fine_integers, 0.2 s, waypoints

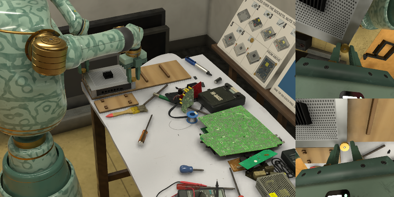R 488 110 60, 0 0 -100, 99 16 0, 31. L 316 271 60, 1 -1 -100, -99 -12 0, 24. Base. Camera -199 -1526 1159, 35 75 -56, 91 -42 0
48832,11010,5986,-20377,-23906,35,3130,31583,27134,5981,23550,-20781,125,2410,0,0,0

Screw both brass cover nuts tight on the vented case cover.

48853,11025,6018,-20393,-23894,27,3593,31610,27150,6017,23514,-20837,127,3581,1,22,3
